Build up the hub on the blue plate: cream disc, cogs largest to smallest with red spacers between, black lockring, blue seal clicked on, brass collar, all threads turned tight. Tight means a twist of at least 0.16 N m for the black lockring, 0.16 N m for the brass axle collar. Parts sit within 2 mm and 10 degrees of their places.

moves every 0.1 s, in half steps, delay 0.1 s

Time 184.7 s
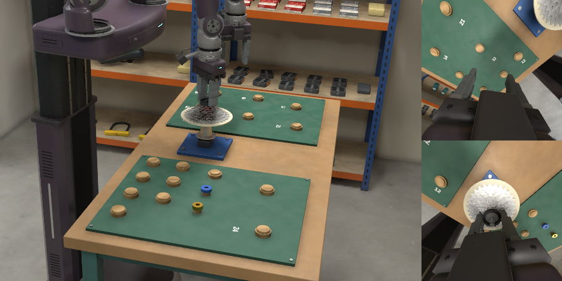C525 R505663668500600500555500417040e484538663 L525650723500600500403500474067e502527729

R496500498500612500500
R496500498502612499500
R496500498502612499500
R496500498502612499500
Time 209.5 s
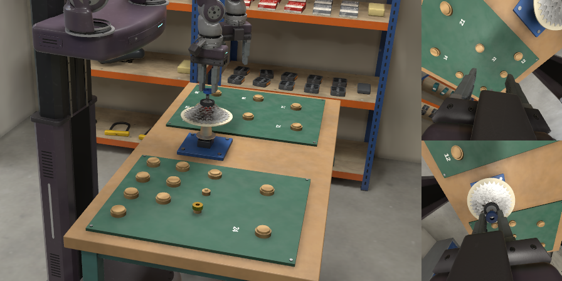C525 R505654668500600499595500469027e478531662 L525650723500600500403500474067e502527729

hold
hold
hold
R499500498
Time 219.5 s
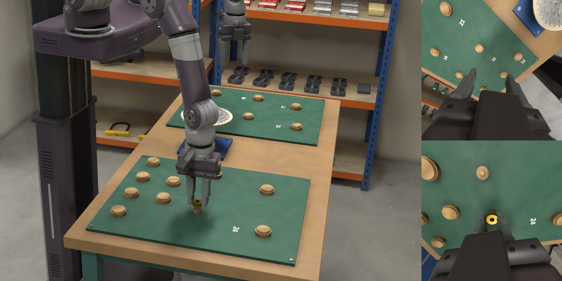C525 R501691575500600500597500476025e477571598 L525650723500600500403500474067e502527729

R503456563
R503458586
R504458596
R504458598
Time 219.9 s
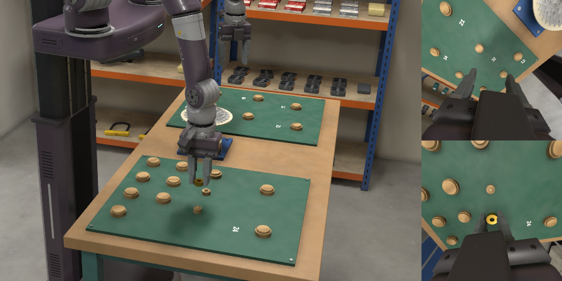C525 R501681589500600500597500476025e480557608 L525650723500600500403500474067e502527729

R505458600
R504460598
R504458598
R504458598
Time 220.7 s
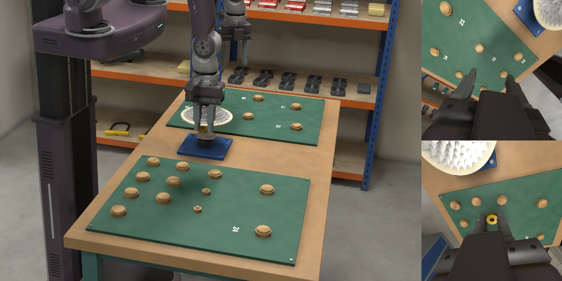C525 R503665628500600499597500476025e482540634 L525650723500600500403500474067e502527729

R505458597
R505460597
R504462596
R504466593
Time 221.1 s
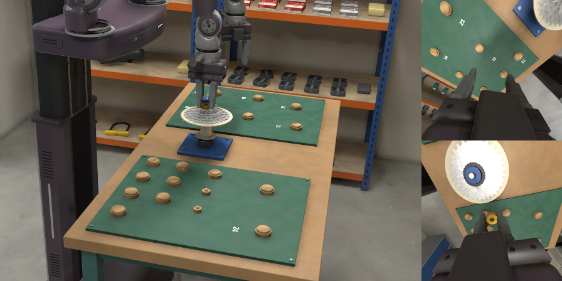C525 R504656648500600499597500476025e479533649 L525650723500600500403500474067e502527729

R502478581
R501494567
R502508543
R501514520502500499500
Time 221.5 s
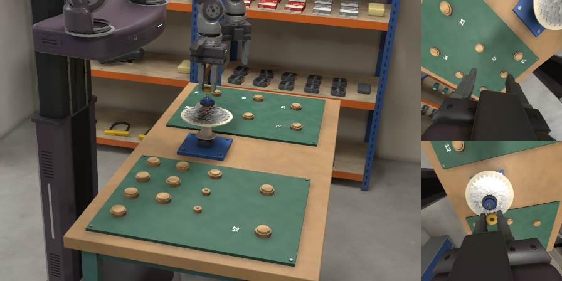C525 R505651665500600499597500476025e476530660 L525650723500600500403500474067e502527729

R499510506
hold
hold
hold
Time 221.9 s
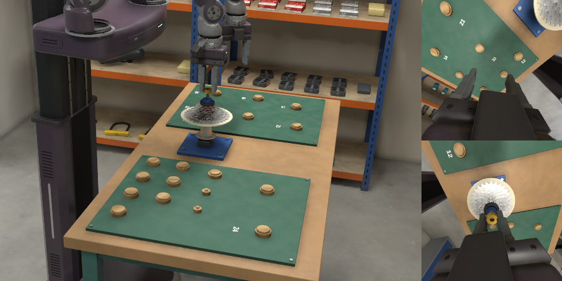C525 R505654668500600500597500476025e477531662 L525650723500600500403500474067e502527729

hold
R498500501
hold
hold
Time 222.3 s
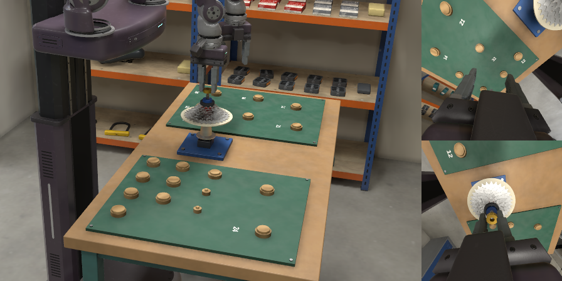C525 R505654668500600500597500476025e477532662 L525650723500600500403500474067e502527729

hold
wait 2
R497508500
R498516501
R498520501
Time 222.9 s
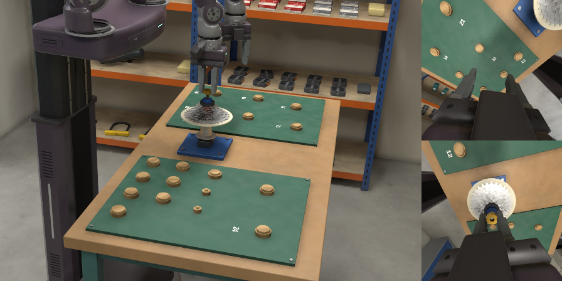C525 R505655668500600500597500476025e478532662 L525650723500600500403500474067e502527729

R497518500
R497510500
hold
hold
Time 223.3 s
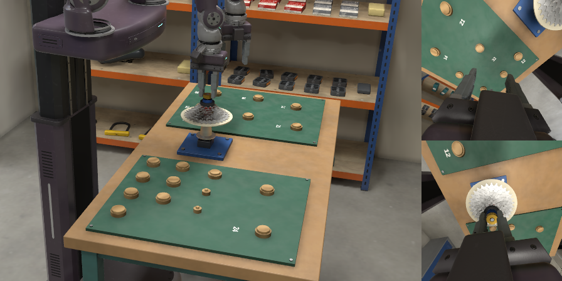C525 R505658668500600500597500476025e480535663 L525650723500600500403500474067e502527729

hold
R497502500502544499500
R497502500502588499500
R497502500500606500500
R497502500500608500500
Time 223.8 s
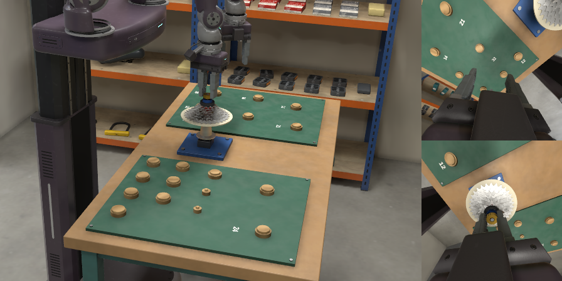C525 R505658668500600500585500448025e480535662 L525650723500600500403500474067e502527729

R496502501502608499500
R496502501502610499500
R494502502503610500500
R494500502501610502500
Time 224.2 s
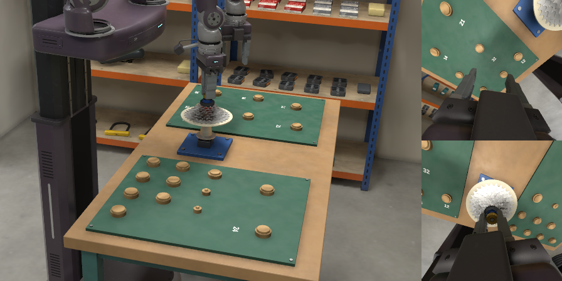C525 R506658668501600499523499403025e480535663 L525650723500600500403500474067e502527729

R493500504501610502500
R494500505503610500500
R494500505503608500500
R495500507503608500500
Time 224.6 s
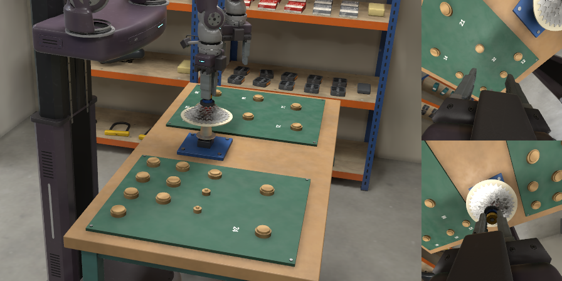C525 R505658667500600499446499416025e480535662 L525650723500600500403500474067e502527729

R495500507503610500500
R496500508502610499500
R496500508502610499500
R499500508503610500500
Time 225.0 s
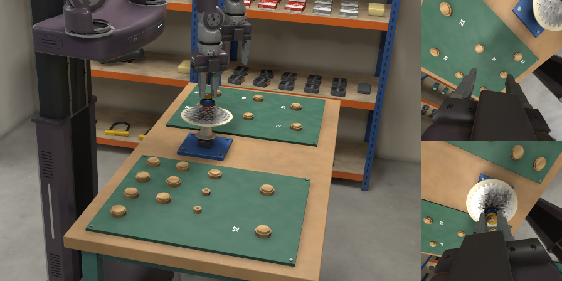C525 R505658667500600499401500489025e480535662 L525650723500600500403500474067e502527729

R499500508503610500500
R499498506502608499500
R498498504502608499500
R497498503502602499500
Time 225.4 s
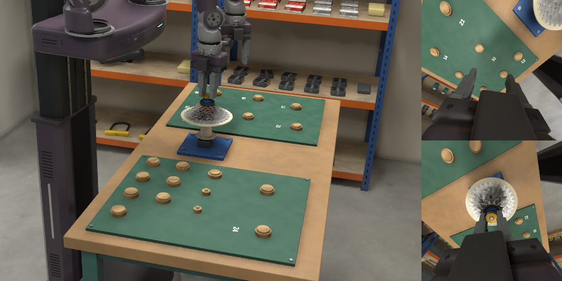C525 R505658668500600500422500563023e480535662 L525650723500600500403500474067e502527729

R497498503502566499500
hold
hold
R497498503500502500500
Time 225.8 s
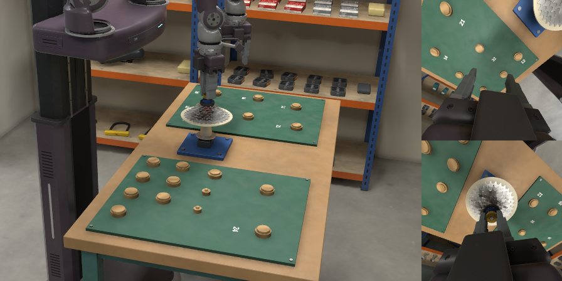C525 R505658668500600500452500588023e480535662 L525650723500600500403500474067e502527729

hold
hold
R497498503500500500511
hold
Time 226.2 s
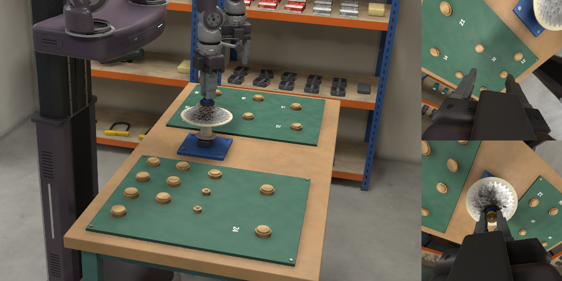C525 R505658668500600500452500588023e480535662 L525650723500600500403500474067e502527729

hold
hold
R497500500500492500500
R497500500500454500500
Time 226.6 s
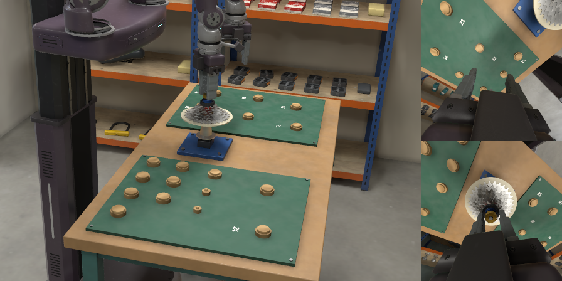C525 R505658668500600500452500588034e480535663 L525650723500600500403500474067e502527729

R497498500500414500500
R499498498500394500500
R499498498500388500500
R497498500500388500500
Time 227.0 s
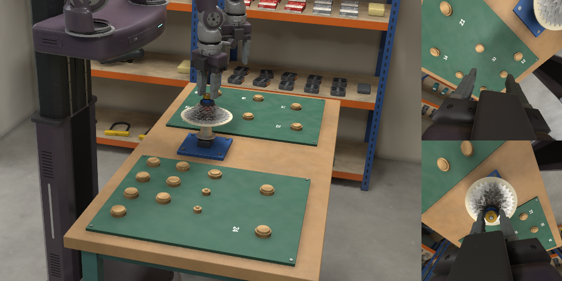C525 R505658668500600500415500552034e480535663 L525650723500600500403500474067e502527729

R497498500500390500500
R497500500500388500500
R496500498500388500500
R497498500500388500500
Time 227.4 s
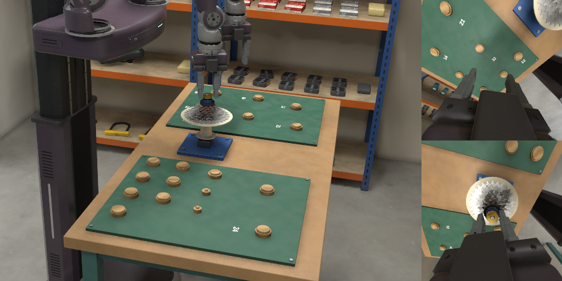C525 R505658668500600500407500463034e480535662 L525650723500600500403500474067e502527729

R497498500500388500500
R497498500499390498500
R499498498499390498500
R499498498498390501500
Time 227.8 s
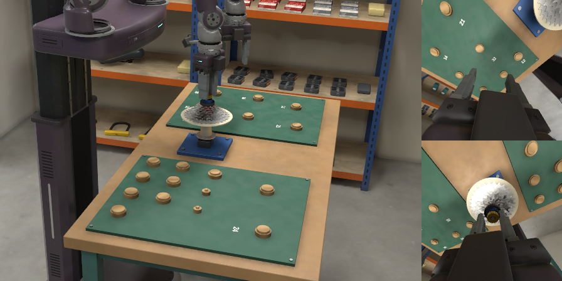C525 R505658668500600500463500407034e480535662 L525650723500600500403500474067e502527729

R497500500498388501500
R497500500500388500500
R497498500500388500500
R497498500499388498500
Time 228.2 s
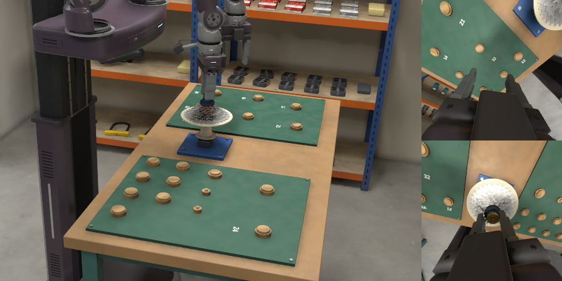C525 R505658668500600500534500406034e480535662 L525650723500600500403500474067e502527729

R497498500499390498500
R497498500500390500500
R499498498500388500500
R499500498499388498500
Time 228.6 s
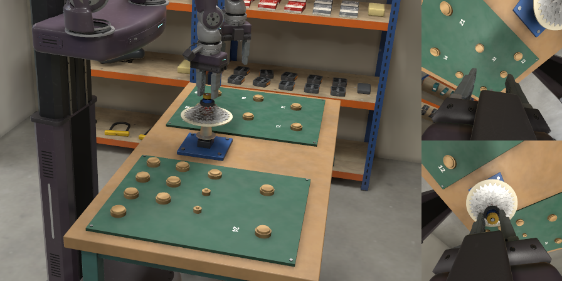C525 R505658668500600500595500470034e480535662 L525650723500600500403500474067e502527729

R499498498499388498500
R497498500498388501500
R497498500500390500500
R497500500500390500500
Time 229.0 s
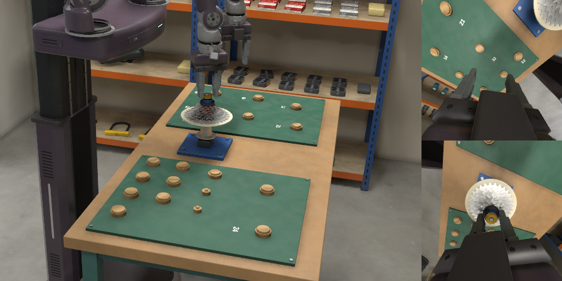C525 R505658668500600500591500541034e480535662 L525650723500600500403500474067e502527729

R497498500499388498500
R497498500499388498500
R497498500500398500500
R499498498500434500500
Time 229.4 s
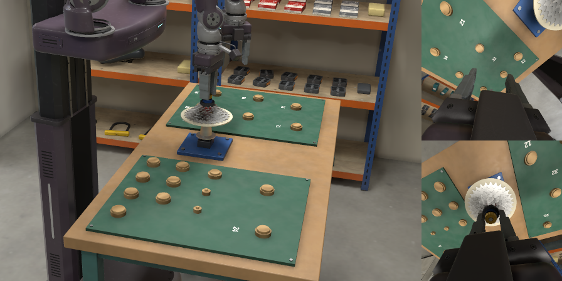C525 R505658668500600500533500595034e480535663 L525650723500600500403500474067e502527729

hold
hold
R497500500500500500480
hold
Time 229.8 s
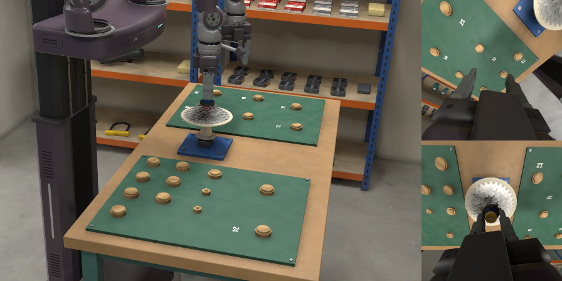C525 R505658668500600500504500600034e480535662 L525650723500600500403500474067e502527729

hold
hold
R498500504500508500500
R498500504502546499500
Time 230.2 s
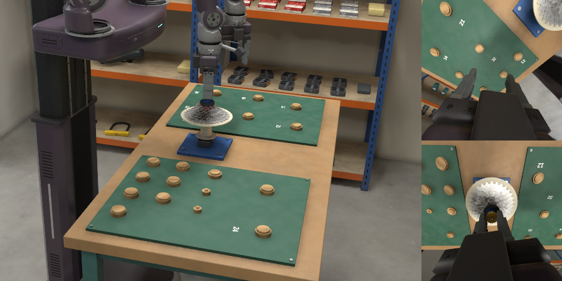C525 R505658668500600500504500600025e480535662 L525650723500600500403500474067e502527729

R498500504502588499500
R498500504502608499500
R497500505503612500500
R497500505503612500500
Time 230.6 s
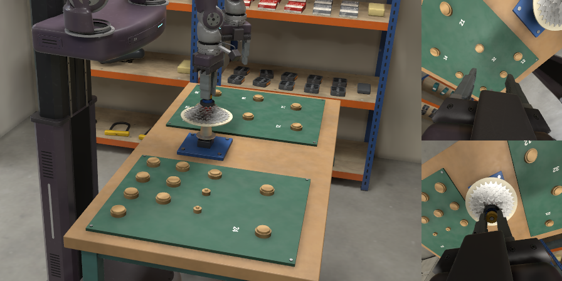C525 R505658668500600500553500585025e480535662 L525650723500600500403500474067e502527729

R498500504501614502500
R498498504500614500500
R500498503500614500500
R500498503502612499500
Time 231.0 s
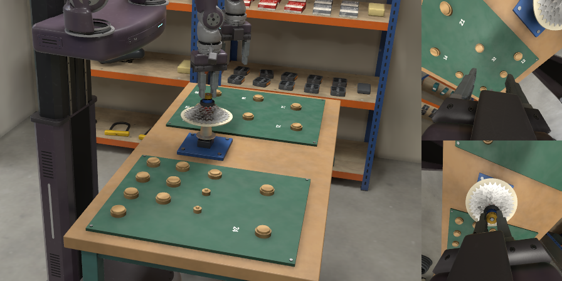C525 R505658668500600499598500518023e480535663 L525650723500600500403500474067e502527729

R500498503502612499500
R500498503502612499500
R498498501502614499500
R497498503502614499500
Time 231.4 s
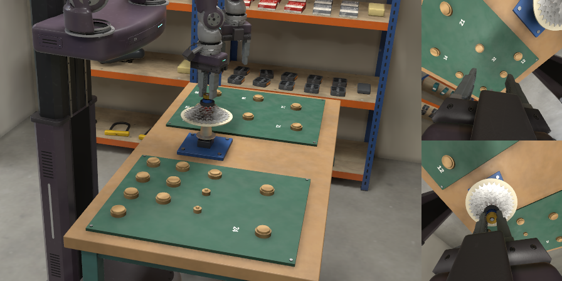C525 R505658668500600499581500441023e480535663 L525650723500600500403500474067e502527729

R497498503502614499500
R497498503502612499500
R497498503502612499500
R498498504502612499500
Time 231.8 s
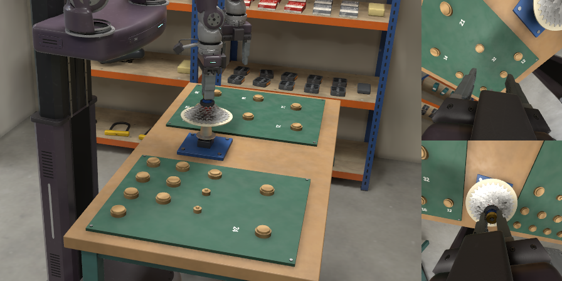C525 R505658668500600499511499401023e480535663 L525650723500600500403500474067e502527729

R498498504502612499500
R498498504502612499500
R498498504502612499500
R497498505502612499500
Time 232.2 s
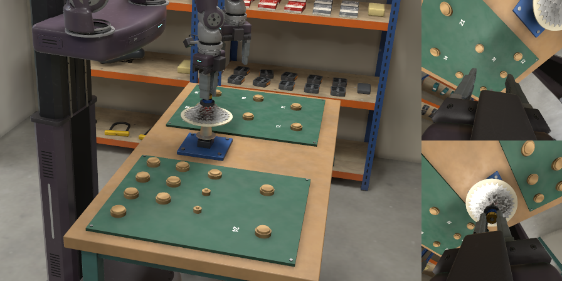C525 R505658668499600499427499432023e480535662 L525650723500600500403500474067e502527729

R497498505502612499500
R499498506502612499500
R499498506502612499500
R499498506502612499500
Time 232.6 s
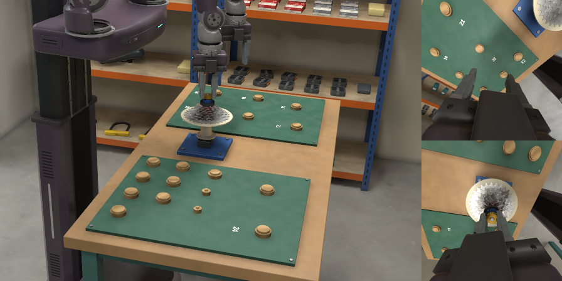C525 R505658668499600499400499497023e480535662 L525650723500600500403500474067e502527729

R499498506502612499500
R499498506500612497500
R499498506500606497500
R499498506502568499500
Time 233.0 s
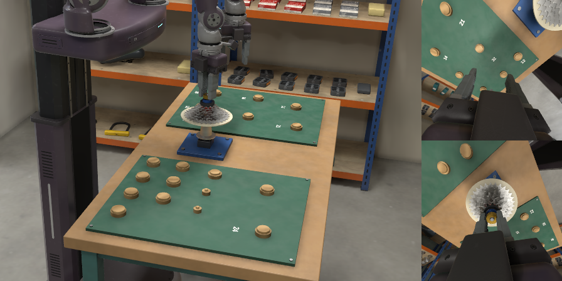C525 R505658668499600500429500571023e480535662 L525650723500600500403500474067e502527729

hold
hold
R498498501500500500500
hold
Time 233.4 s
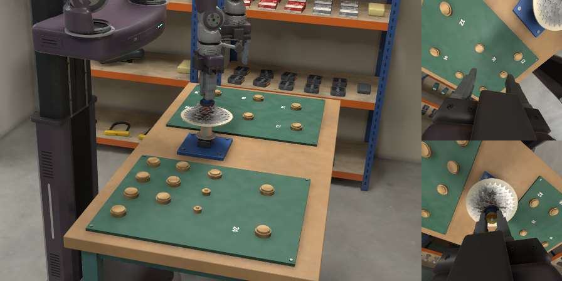C525 R505658668499600500454500589023e480535662 L525650723500600500403500474067e502527729

hold
hold
R497498500
hold
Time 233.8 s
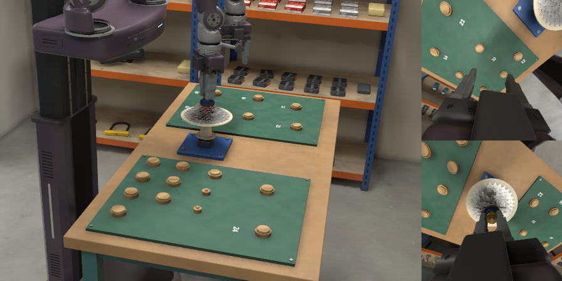C525 R505658668499600500454500589023e480535662 L525650723500600500403500474067e502527729

hold
hold
R497498500500500500511
hold
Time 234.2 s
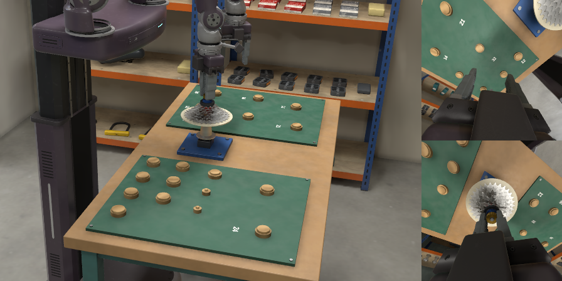C525 R505658668499600500454500589023e480535662 L525650723500600500403500474067e502527729

hold
hold
hold
R498500501502472499500
R500500503502426499500
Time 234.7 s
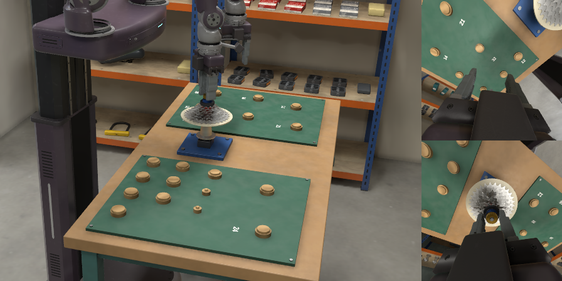C525 R505658668499600500452500588034e480535662 L525650723500600500403500474067e502527729

R500498503500398500500
R500498503500390500500
R498498501500388500500
R497498500500388500500
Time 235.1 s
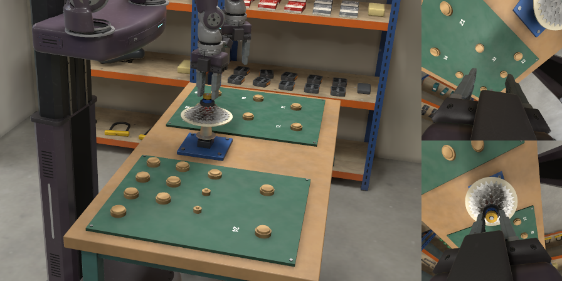C525 R505658668499600500406499533034e480535662 L525650723500600500403500474067e502527729

R496498498500390500500
R499498498500388500500
R499500498500388500500
R497500500500388500500
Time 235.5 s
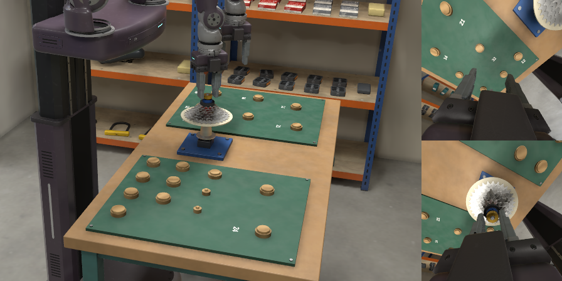C525 R505658668499600500412499453034e480535662 L525650723500600500403500474067e502527729

R497498500500388500500
R497498500500388500500
R497498500500388500500
R497498500500388500500
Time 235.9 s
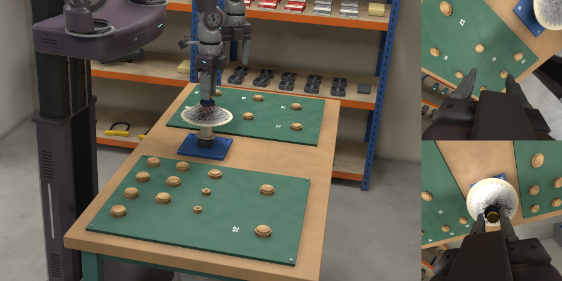C525 R505658668500600500484500401034e480535663 L525650723500600500403500474067e502527729

R499498498499388498500
R499500498499388498500
R497500500500388500500
R497498500498390501500
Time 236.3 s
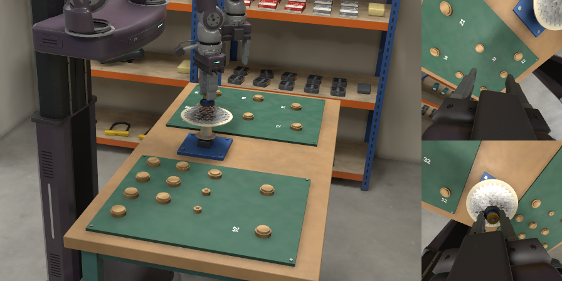C525 R505658668500600500554500416034e480535663 L525650723500600500403500474067e502527729

R497498500500390500500
R497498500500388500500
R497498500499388498500
R497498500499388498500
